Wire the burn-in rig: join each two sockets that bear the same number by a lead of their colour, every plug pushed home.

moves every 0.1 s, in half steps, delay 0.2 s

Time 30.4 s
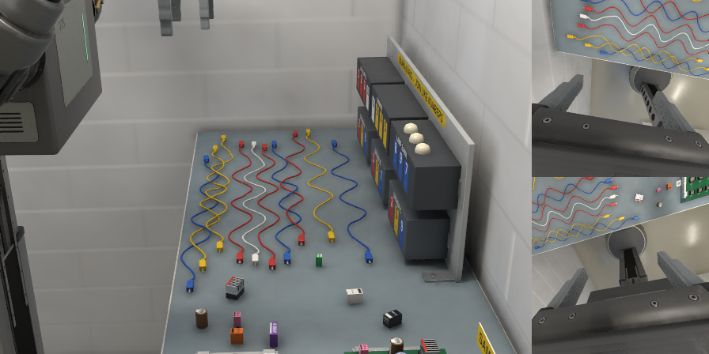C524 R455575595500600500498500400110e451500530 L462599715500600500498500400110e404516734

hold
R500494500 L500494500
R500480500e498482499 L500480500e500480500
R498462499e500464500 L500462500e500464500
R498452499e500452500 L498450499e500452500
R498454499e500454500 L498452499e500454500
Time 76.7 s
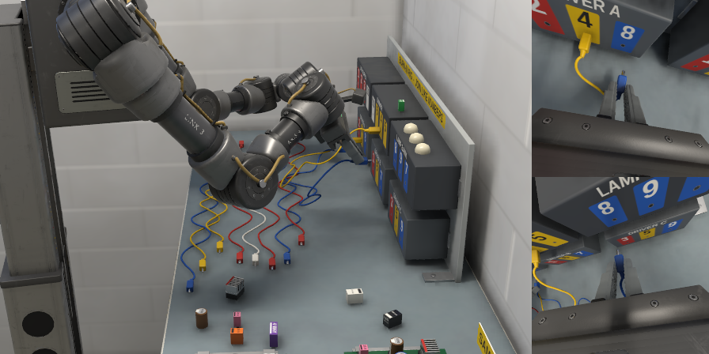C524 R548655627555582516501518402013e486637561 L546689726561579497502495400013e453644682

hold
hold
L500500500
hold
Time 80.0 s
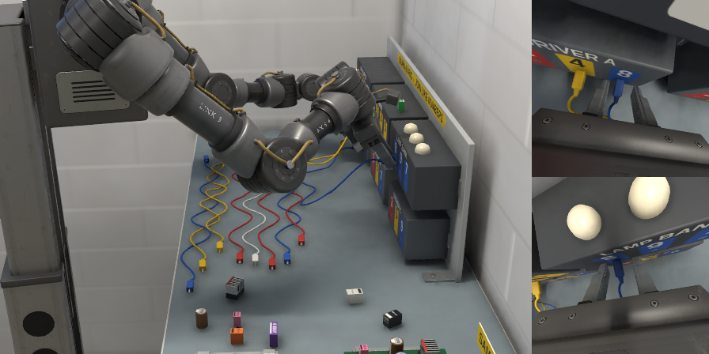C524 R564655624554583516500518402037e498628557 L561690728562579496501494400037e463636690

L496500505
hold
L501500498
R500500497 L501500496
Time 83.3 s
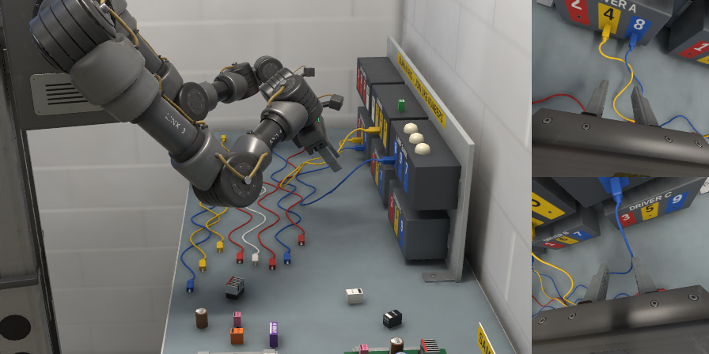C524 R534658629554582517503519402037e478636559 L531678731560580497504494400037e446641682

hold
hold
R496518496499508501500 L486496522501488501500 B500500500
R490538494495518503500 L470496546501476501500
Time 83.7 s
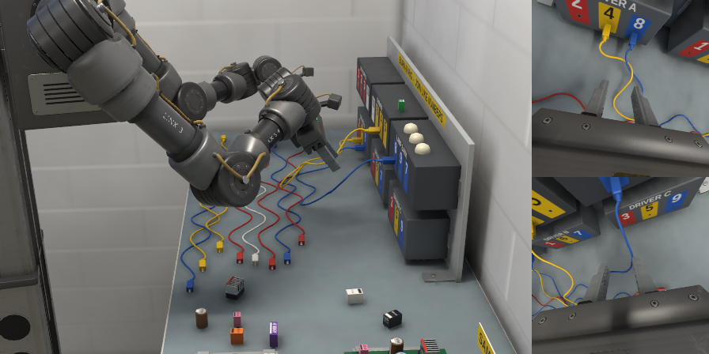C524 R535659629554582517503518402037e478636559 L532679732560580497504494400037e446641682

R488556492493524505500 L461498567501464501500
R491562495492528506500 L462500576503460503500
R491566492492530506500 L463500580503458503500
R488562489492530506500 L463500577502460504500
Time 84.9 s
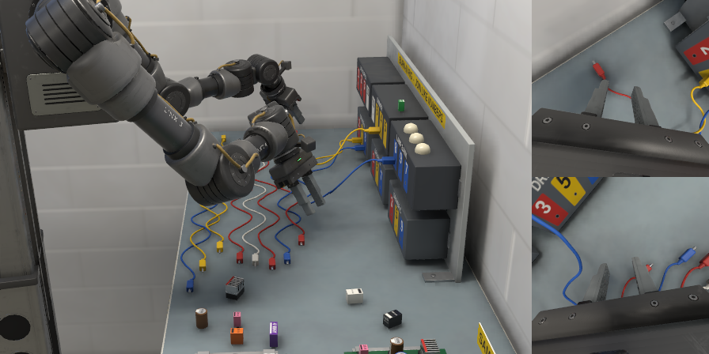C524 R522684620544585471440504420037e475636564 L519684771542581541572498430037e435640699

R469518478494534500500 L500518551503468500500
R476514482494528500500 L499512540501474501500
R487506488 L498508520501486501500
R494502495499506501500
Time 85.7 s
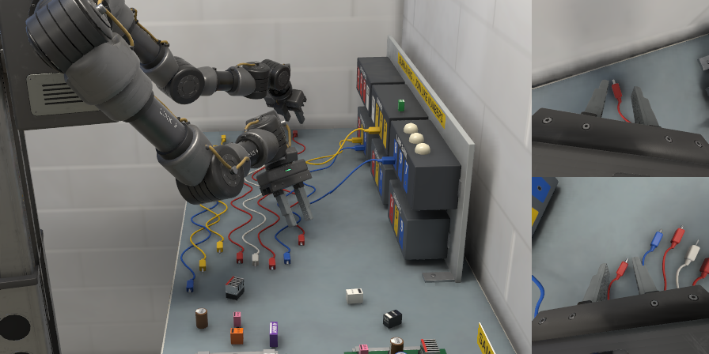C524 R515688615534583456421500439037e471637568 L519688782530580552587500450037e443632705

R501518501 L500518500
R503536503 L499536501
R503544503 L499544501
R502538504 L501538501
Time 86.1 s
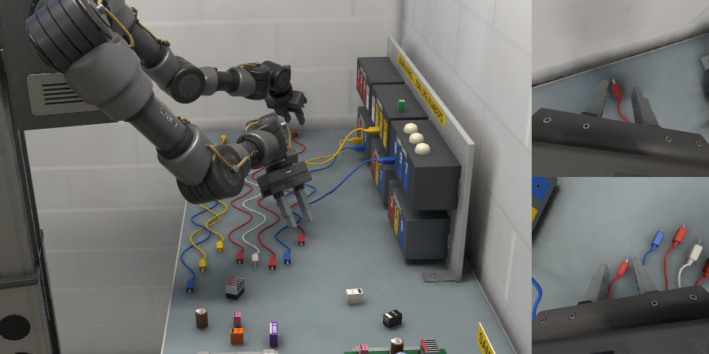C524 R516692615534583456421500439037e471637568 L519692782530580552587500450037e444631706

R500528503 L501528501
R500518500 L500518500
hold
R500502500
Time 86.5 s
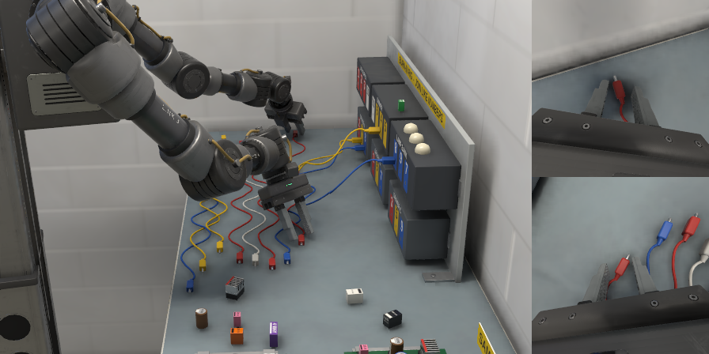C524 R516698616534583456421500439037e472636570 L520698783530580552587500450037e447629707

hold
R500500500500500500463 L500500500500500500463
hold
hold
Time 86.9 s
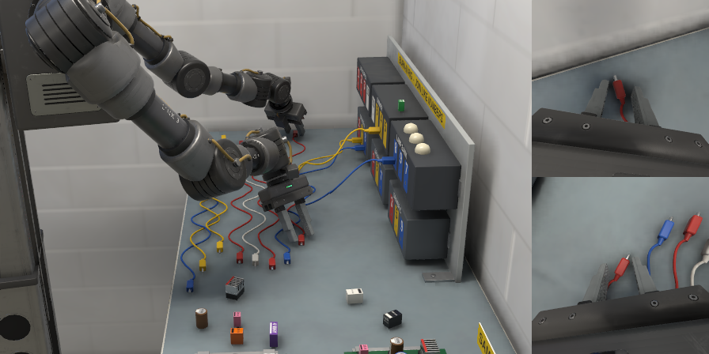C524 R516698616534583456421500439036e472636570 L519698783530580552587500450033e447629707

hold
hold
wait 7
R499480504 L500480497
R499462507500498500500 L501462493
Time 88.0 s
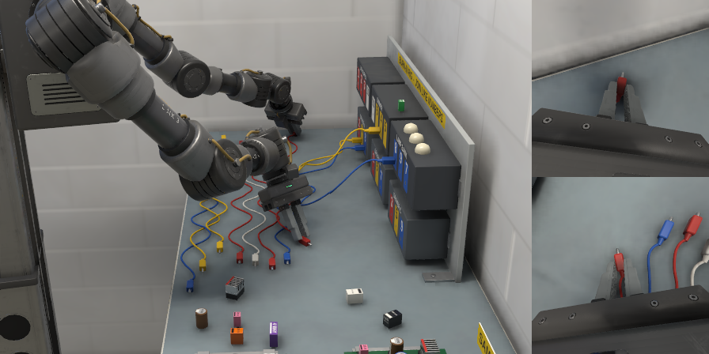C524 R516698616534583456421500439013e472636570 L519698783530580552587500450013e447629707

R501452511501492501500 L499448489500504500500
R501456511501486501500 L499448486501510499500
R502464515501476501500 L501454484503518497500
R502474518501468501500e500502494 L502462483503524497500
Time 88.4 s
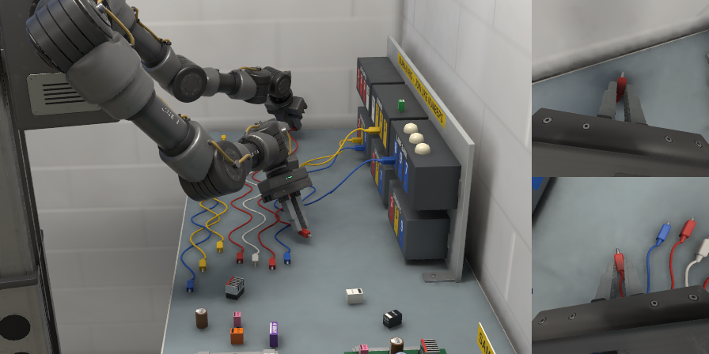C524 R516691618535584458423500436013e472636569 L519690781531580551586500449013e442633705

R504480520501462501500e500504492 L503464484503526497500
R504482520503462503500 L503464484503526497500
R505484518503462503500 L502466483503526497500
R504482520502462504500 L502464483503526497500
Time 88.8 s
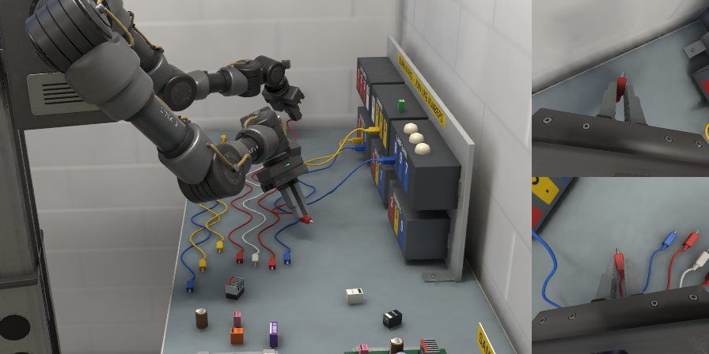C524 R517686621543585468440500420013e472637567 L520682778540578547576500435013e437638703

R502482518502462504500 L502464483503526497500
R502482518502462504500 L503464484503526497500
R504484520502462504500 L502466483503526497500
R505482521502462504500 L505464480503526497500
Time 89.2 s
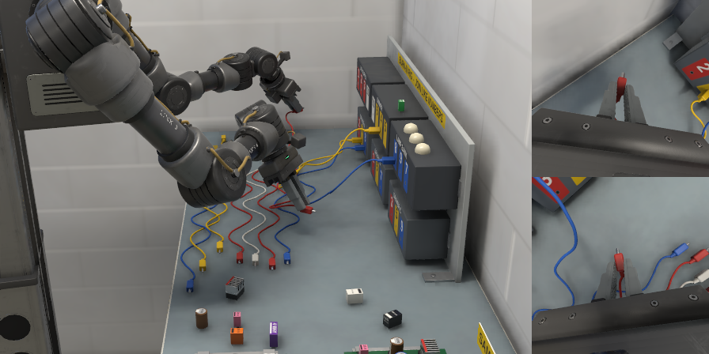C524 R517682625547586481463500407013e472638564 L520675775550577541563500423013e434640701

R510484519504466504500 L511462470501528499500
R514488518506470505500 L522458455500528500500
R522494517507474507500 L534454434500530503500
R532500515510478506500 L546454421500532506500
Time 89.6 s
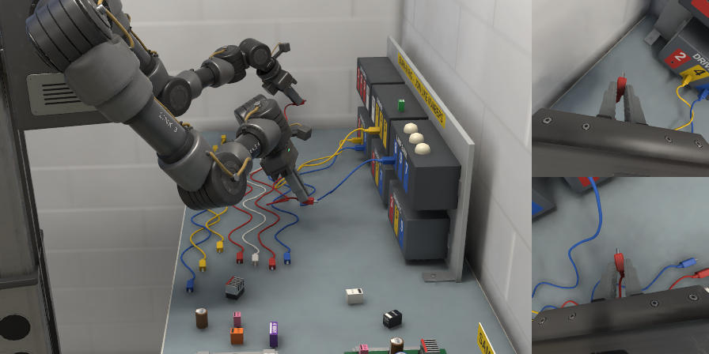C524 R519679629548588495487502401013e472638563 L522668770558575532548500412013e437640699

R550512507509484502500 L556460416500532506500
R568524499505490497500e569456473 L563468417497532506500
R586536494504496490500 L568478418497534506500
R594542488504502487500 L568484424500534506500
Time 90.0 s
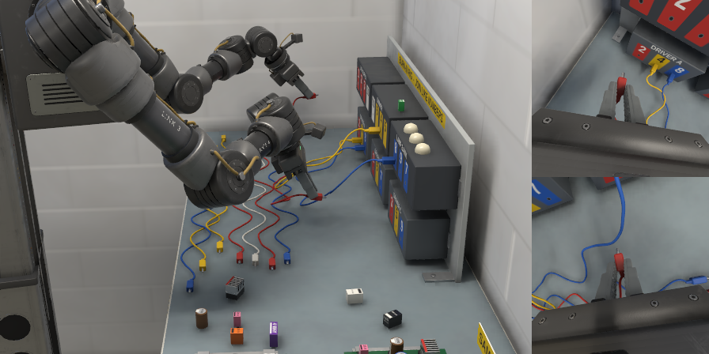C524 R527680632545589506501507400013e481633559 L531659754561577519527502404013e447636693

R588540485504504487500 L560488436500530506500
R569528489502502489500 L545490449499524504500
R538514494 L525492472
R513504498501500496500
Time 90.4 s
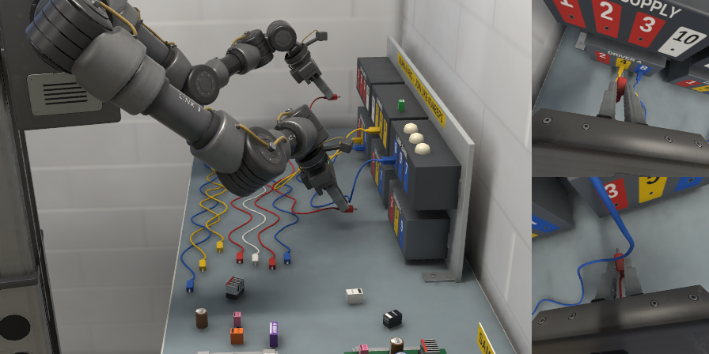C524 R544688630552585508501508400013e492624557 L544656740560580505506502400013e456630692

hold
hold
hold
R527500494 L524500506501502499500
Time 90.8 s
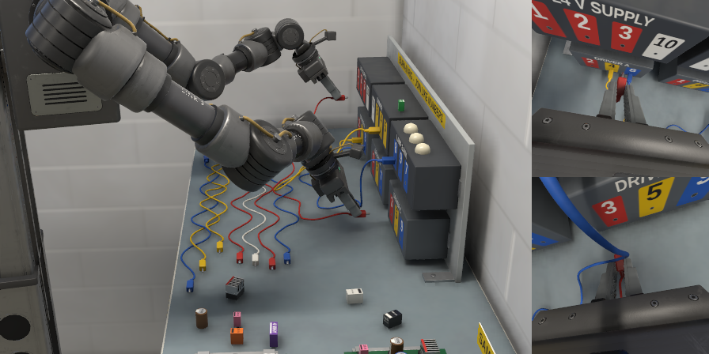C524 R547689629555583508502509400013e492623556 L546655737560580503502502400013e457629692

R551500491499500499500 L547500513
R555500493 L550500516
R540502498 L539500511
R528498498 L527498506
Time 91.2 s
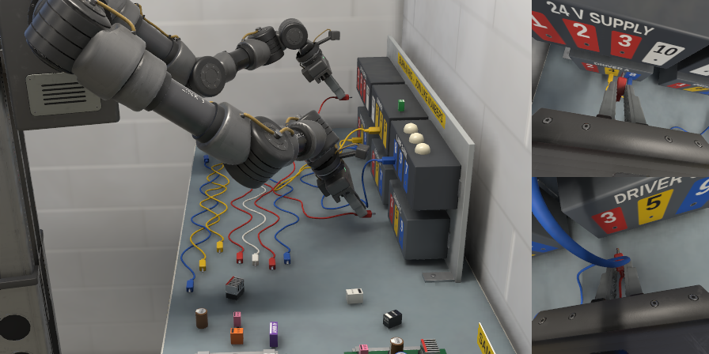C524 R554689628555583508502508400013e494620559 L552655739561580502501502400013e459625697

R521496497 L521496500
R518498498 L518496498
R518498500 L517498499
R514500502 L515500498
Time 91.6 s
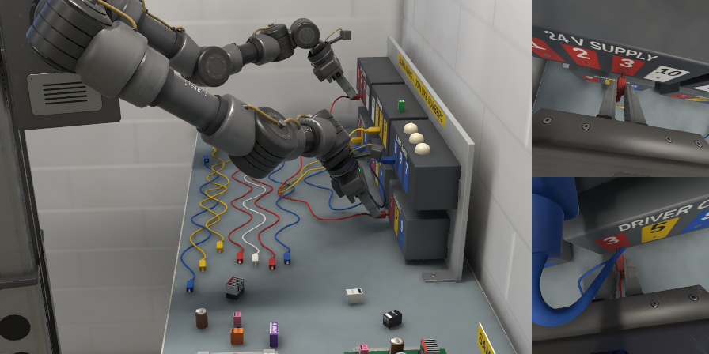C524 R559689628555583508502508400013e495618561 L558655740560580503501502400013e461621699

hold
R510500501 L511500499
hold
R510500501
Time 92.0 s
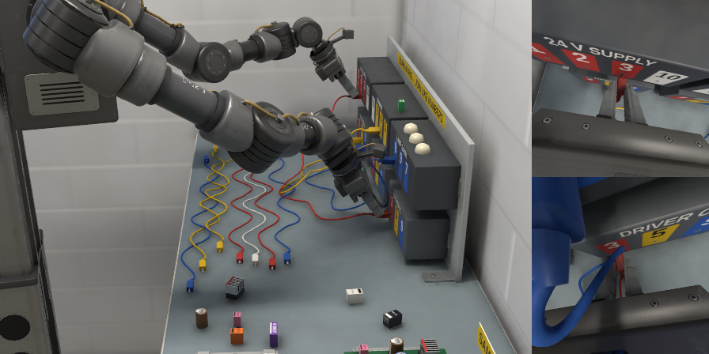C524 R560689628555583507501507400013e495617562 L558655740560580503502502400013e462620700

R517500502 L517500499
R531500501 L531500498
R538500502 L538500499
R540500501 L541500499501500496500
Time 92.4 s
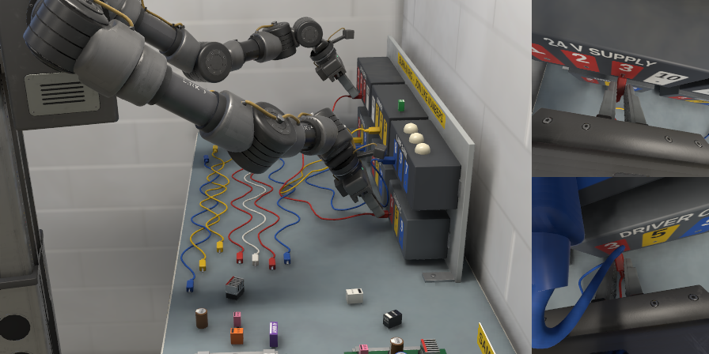C524 R561689628555583507502507400013e495617563 L559655740559580503502502400013e462618701

R534500501 L535500499
hold
R534500501 L535500499
hold
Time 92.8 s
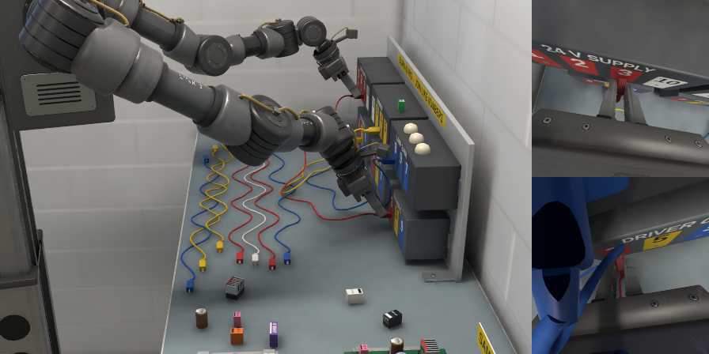C524 R562689628554584507502506400013e495615566 L560655740558581503502502400013e464616701

hold
R518500500e508496491 L518502498
R506500500504502498524 L504502498501502493524
R503500500 L501502499
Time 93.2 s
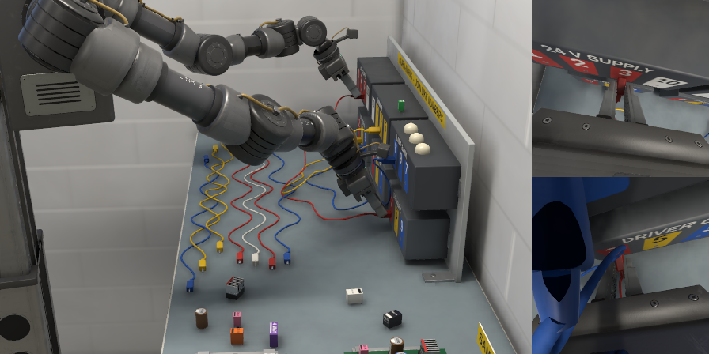C524 R562689628554584507502506400013e496615565 L560655740558581503502502400013e463617701

R503500500 L503502497
hold
R496496502 L492496503500498497500
R499498501 L493498505
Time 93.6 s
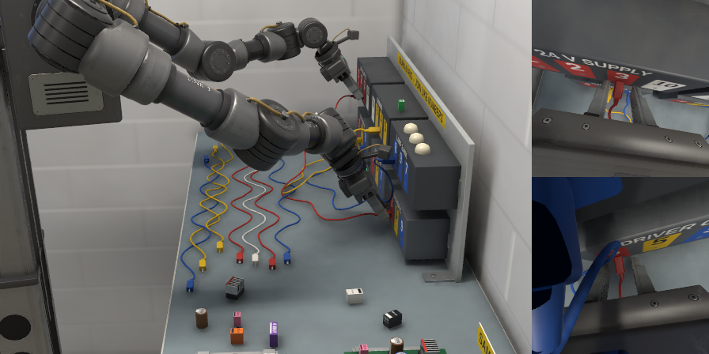C524 R563689628555583507501507400037e496616563 L561656739560580502500502400037e463619700

R501500501
hold
R501500499 L504500498
R501498496 L503498497
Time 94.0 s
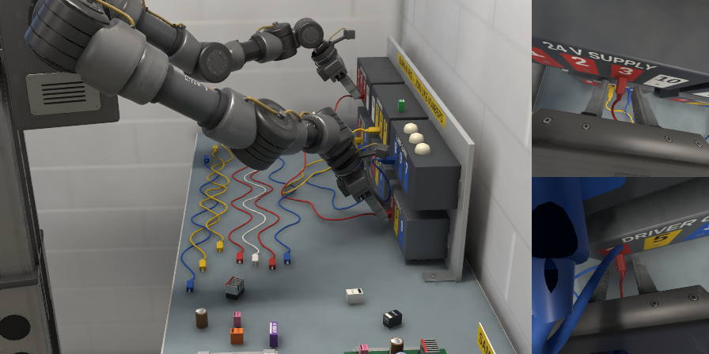C524 R562689628555583507502508400037e496616563 L560656740561579503502502400037e462620700

hold
hold
hold
R486478501 L486480498
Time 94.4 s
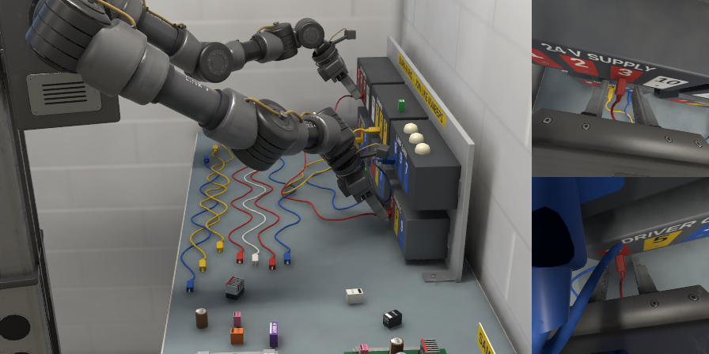C524 R562689628555583507502508400037e496616563 L560655740561579503502502400037e462620700

R470458503 L470460497
R456450520500500503500 L457460500
R443458540500500506500 L451474501
R433468563500500508500 L447492506
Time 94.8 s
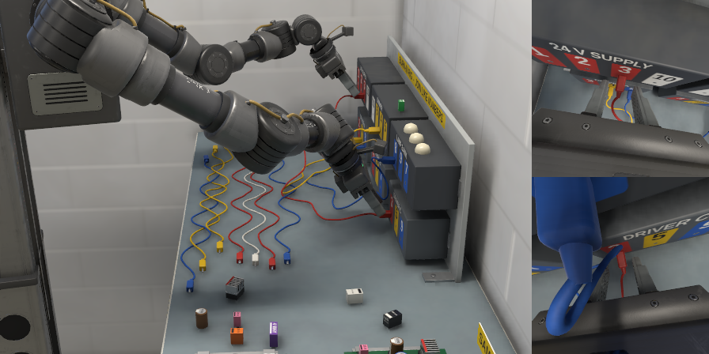C524 R559684629555583507502508400037e496618560 L556651740561579503502502400037e461622697

R433480572499500510500 L450502511500500503500
R453488552 L466506508
hold
R499500499
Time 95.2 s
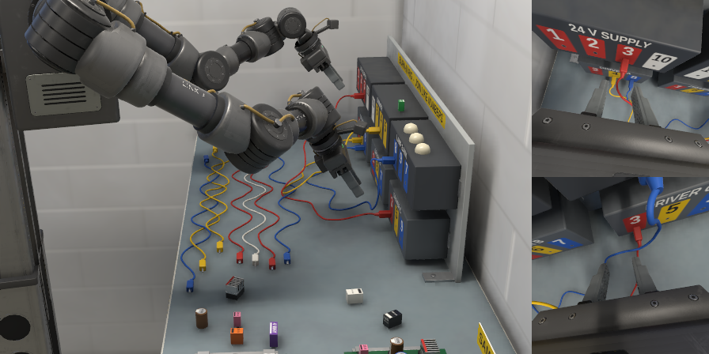C524 R546678641551586508501508400037e491619569 L546649741560580503502503400037e459626693

hold
hold
hold
hold
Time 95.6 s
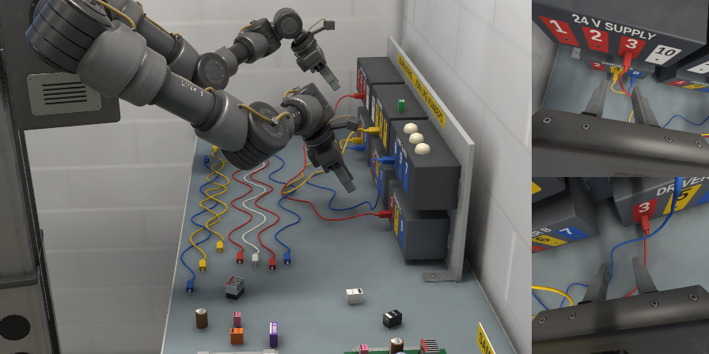C524 R545678641550586507501508400037e491619569 L546649741560580503502503400037e459626693

R497500503 L497500503
hold
hold
hold
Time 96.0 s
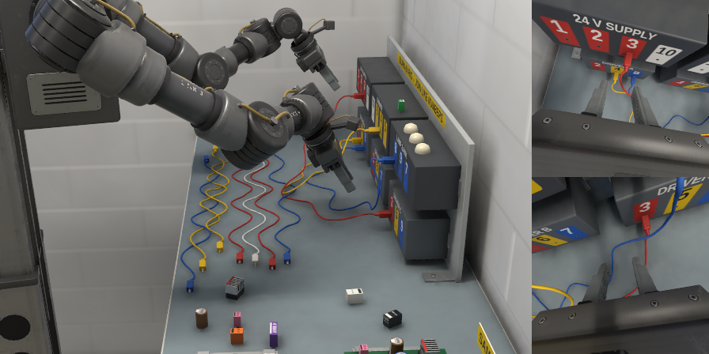C524 R545678642550586507501508400037e491619569 L545649741560580503502503400037e459626693

R500498500
hold
B496500497
B483500488
